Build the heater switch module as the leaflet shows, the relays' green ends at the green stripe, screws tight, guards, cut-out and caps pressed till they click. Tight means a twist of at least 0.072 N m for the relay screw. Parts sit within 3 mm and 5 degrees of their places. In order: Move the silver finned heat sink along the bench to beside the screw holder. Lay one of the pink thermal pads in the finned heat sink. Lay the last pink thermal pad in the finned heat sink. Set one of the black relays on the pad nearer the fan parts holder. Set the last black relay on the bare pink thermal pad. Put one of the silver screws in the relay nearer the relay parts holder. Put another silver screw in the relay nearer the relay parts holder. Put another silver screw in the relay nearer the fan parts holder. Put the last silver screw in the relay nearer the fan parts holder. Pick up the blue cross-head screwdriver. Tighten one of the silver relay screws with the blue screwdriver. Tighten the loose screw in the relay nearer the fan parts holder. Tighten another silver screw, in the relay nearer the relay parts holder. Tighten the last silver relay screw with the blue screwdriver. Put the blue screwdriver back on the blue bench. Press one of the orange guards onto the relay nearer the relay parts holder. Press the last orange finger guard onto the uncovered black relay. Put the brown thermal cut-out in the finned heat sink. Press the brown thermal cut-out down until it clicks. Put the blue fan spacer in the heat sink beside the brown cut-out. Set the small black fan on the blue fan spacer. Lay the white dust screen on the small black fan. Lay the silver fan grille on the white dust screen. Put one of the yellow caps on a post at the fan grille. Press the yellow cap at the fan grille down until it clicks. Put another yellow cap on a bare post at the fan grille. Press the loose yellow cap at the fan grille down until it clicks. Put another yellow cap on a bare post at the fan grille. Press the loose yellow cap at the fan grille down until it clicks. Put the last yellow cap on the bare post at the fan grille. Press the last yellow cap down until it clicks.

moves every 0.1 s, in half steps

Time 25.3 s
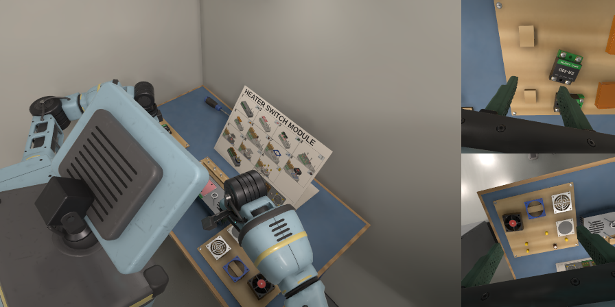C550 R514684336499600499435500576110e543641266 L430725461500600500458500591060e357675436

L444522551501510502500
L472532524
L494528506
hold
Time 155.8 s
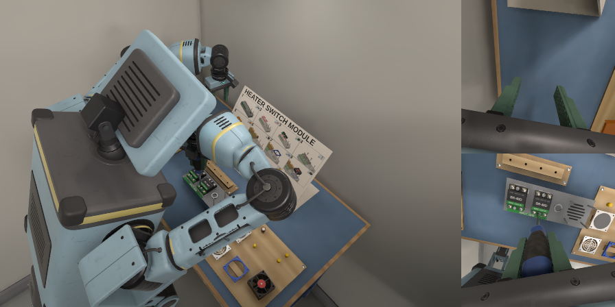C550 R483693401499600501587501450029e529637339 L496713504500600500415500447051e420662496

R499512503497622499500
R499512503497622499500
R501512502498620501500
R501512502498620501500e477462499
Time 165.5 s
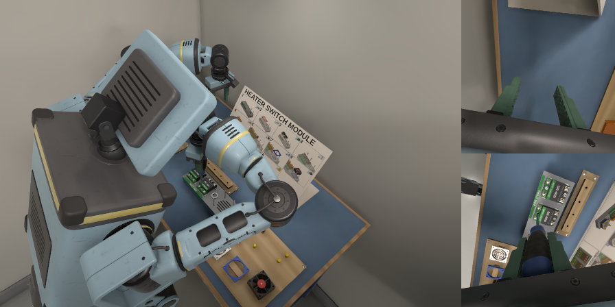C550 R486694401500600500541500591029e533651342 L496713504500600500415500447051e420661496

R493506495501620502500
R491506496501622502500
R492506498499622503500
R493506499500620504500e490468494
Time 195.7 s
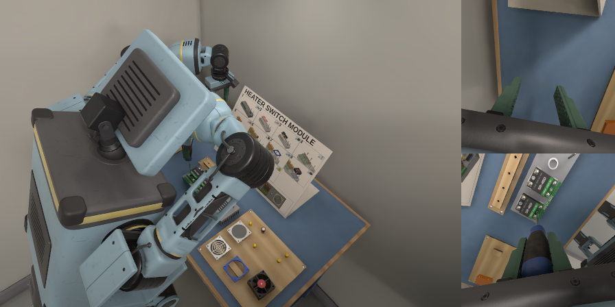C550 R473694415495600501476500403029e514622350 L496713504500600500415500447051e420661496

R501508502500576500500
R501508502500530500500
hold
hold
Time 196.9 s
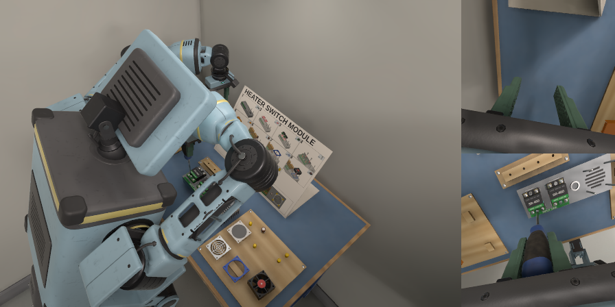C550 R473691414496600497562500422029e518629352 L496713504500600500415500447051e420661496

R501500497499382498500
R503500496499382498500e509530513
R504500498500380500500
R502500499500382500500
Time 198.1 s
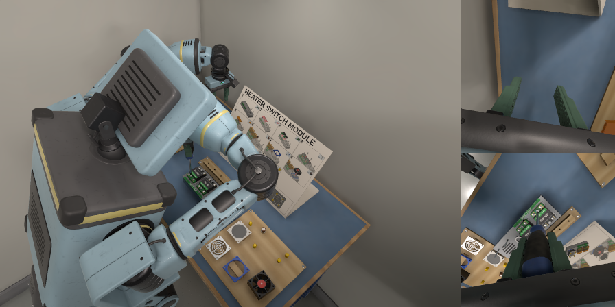C550 R474691414505600501479500598029e523649359 L496713504500600500415500447051e420661496

R499502503500380500500
R499504503499382498500
R499506503501382497500
R497508504502390499500e504520500
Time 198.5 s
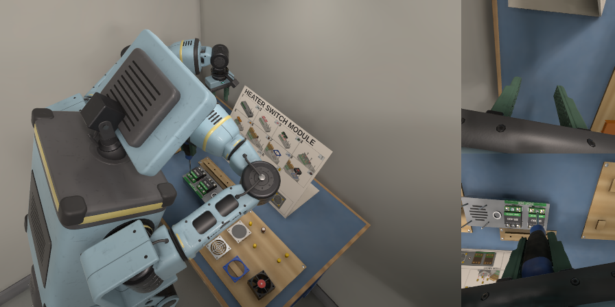C550 R474692415502600505411500545029e525656359 L496713504500600500415500447051e420661496

R498514501499432498500e506506494
R500516500499482498500e503498496
R502510499500542500500e500486496
R502506499501590502500e496478497
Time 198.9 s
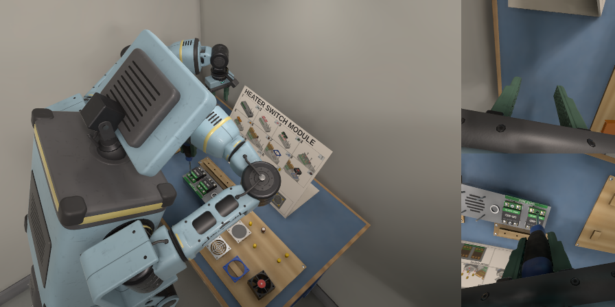C550 R474694415502600505408500539029e525655358 L496713504500600500415500447051e420661496

R503506496499614503500
R503504496499618503500
R501504497498620501500
R500506496498620501500
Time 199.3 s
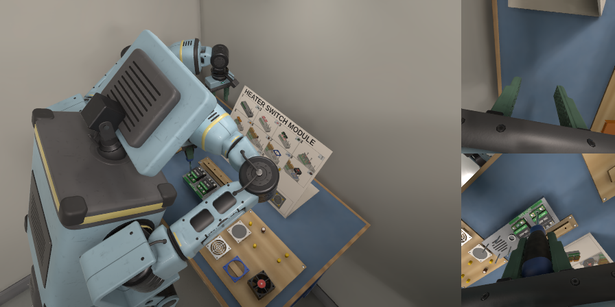C550 R475694414505600501481500598029e524651358 L496713504500600500415500447051e420662496

R498506496500620500500e492470498
R498506496499620503500
R498506496499620503500
R496506497498620501500
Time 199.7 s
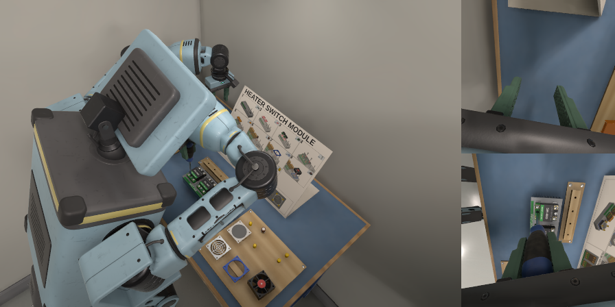C550 R474694413504600497564499576029e523645357 L496713504500600500415500447051e420661496

R495506498498620501500e491472496
R495506498498620501500
R495506498501620502500
R496506500501620502500e495472487
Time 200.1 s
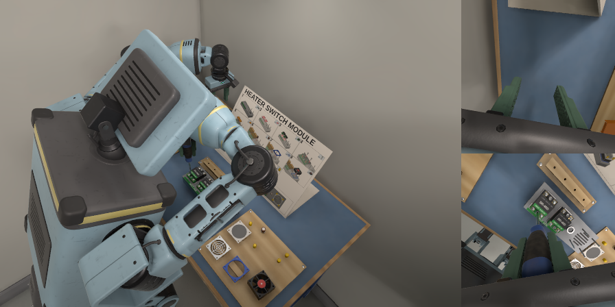C550 R473694413501600495600499497029e521639356 L496713504500600500415500447051e420661496

R496506502499620503500
R496506502499620503500
R496506502501620502500e488464486
R497506504501620502500
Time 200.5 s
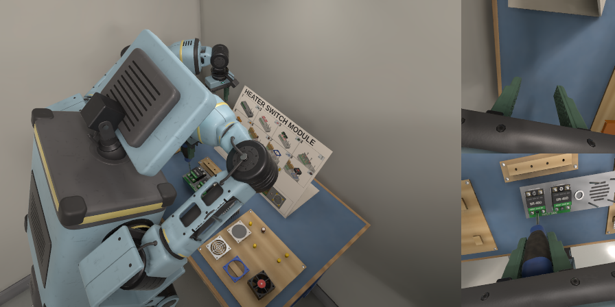C550 R473694414496600497560500420029e519631353 L496713504500600500415500447051e420661496

R497506504499620503500
R500506504501618502500
R500506504501620502500e472454486
R502508504500616500500
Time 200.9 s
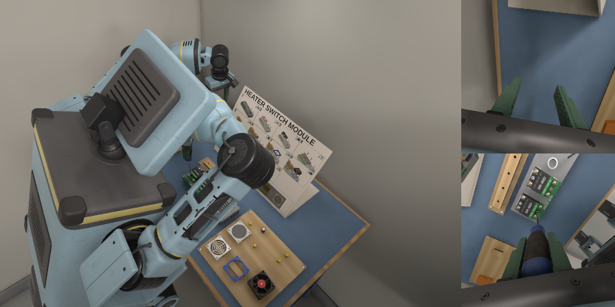C550 R473694415495600501476500403029e514622350 L496713504500600500415500447051e420661496

R501506502500574500500
R501506502500530500500
hold
hold
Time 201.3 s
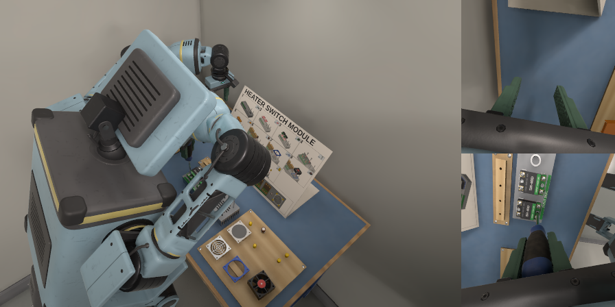C550 R473694415495600502454500411029e511619349 L496713504500600500415500447051e420661496

R500492500
R500480500500492500500
R499480498500450500500
R498492496500406500500
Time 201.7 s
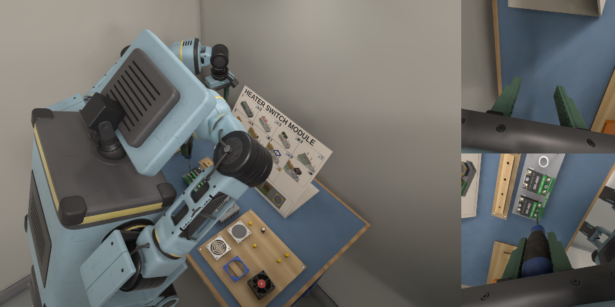C550 R473691415495600501479500402029e512620349 L496713504500600500415500447051e420661496

R499500498500386500500
R499500498500382500500
R500500496500382500500
R500500496500382500500
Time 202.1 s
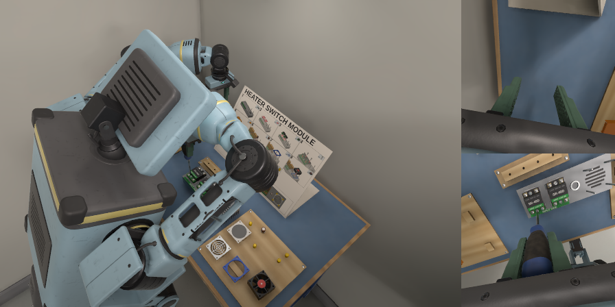C550 R473691414496600497562500422029e518629352 L496713504500600500415500447051e420661496

R501500497502382499500e510532515
R502500499502382499500
R504500498499382498500
R504500498499382498500
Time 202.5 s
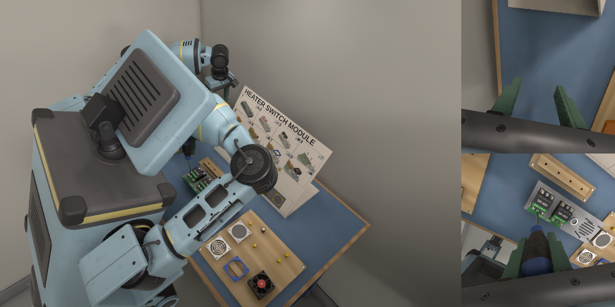C550 R473691413500600495600500499029e520637355 L496713504500600500415500447051e420661496

R502500499500380500500
R503500501500380500500
R503500501499380498500e507524505
R503500501501382497500
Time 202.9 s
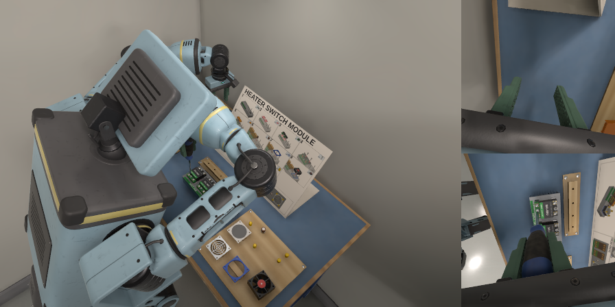C550 R474691413505600497563500578029e522643358 L496713504500600500415500447051e420661496

R502498504500382500500
R502500504500382500500
R502500504500380500500
R502500504499382498500
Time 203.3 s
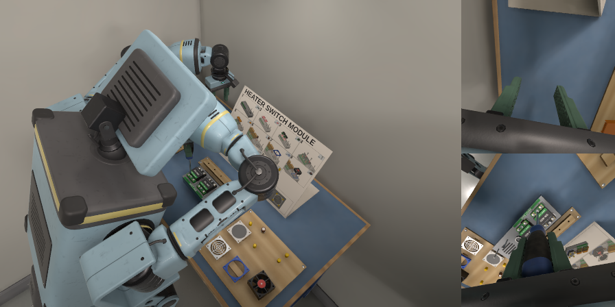C550 R475691414505600501479500598029e524650359 L496713504500600500415500447051e420661496

R499502503499382498500e506518499
R497504504501380497500
R499506503502382499500
R498508501500390500500
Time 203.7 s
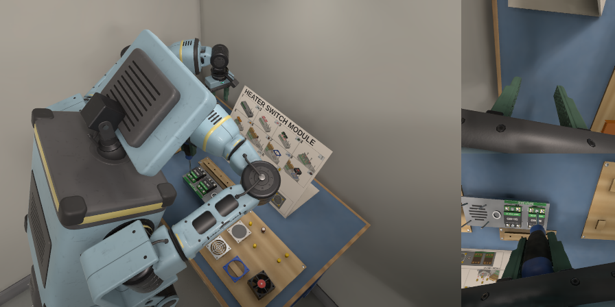C550 R474692415502600505411499545029e525655359 L496713504500600500415500447051e420661496

R498512501499432498500e503514501
R498516501499484498500e503498496
R500512500500544500500e502488495
R502506499501590502500e498480496
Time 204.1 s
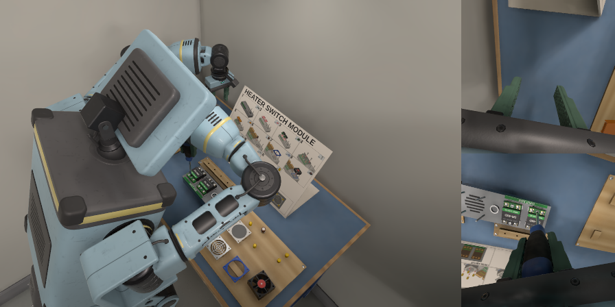C550 R474694415503600505412500548029e525656358 L496713504500600500415500447051e420661496

R503506496499612503500
R501504497499620503500
R500504496498620501500
R500504496498620501500e491474500
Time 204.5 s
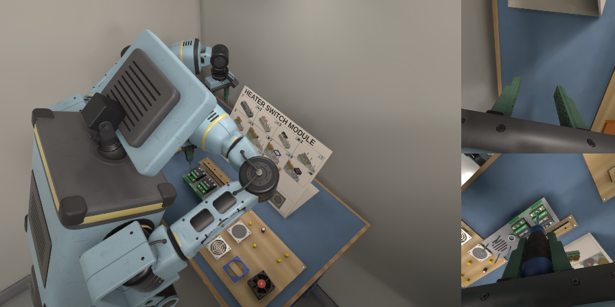C550 R475694414505600501481500598029e524651358 L496713504500600500415500447051e420661496

R500506496499620503500
R498506496499620503500
R495506496498620501500e492474498
R495506496498622501500
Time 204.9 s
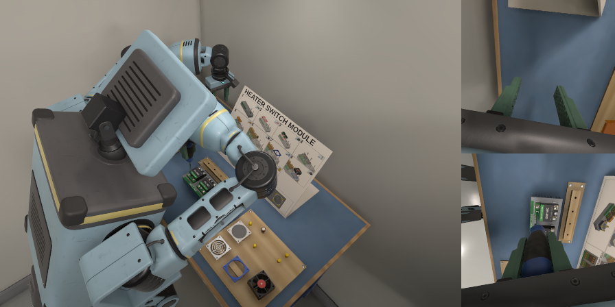C550 R474694413504600497565499576029e523645358 L496713504500600500415500447051e420662496

R496506497498622501500
R495506498499620503500e493472492
R495506498499620503500
R496506500499622503500
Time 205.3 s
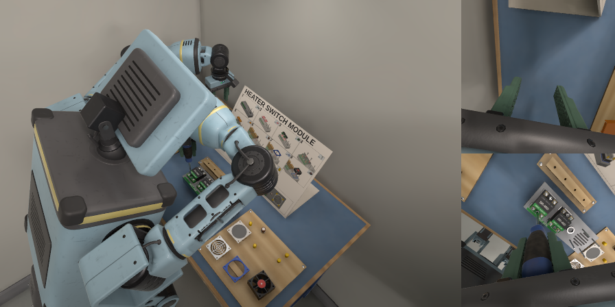C550 R473694413500600495600500497029e521639356 L496713504500600500415500447051e420661496

R496506502499622503500
R496506502499620503500e491468487
R496506502499620503500
R496506502501622502500
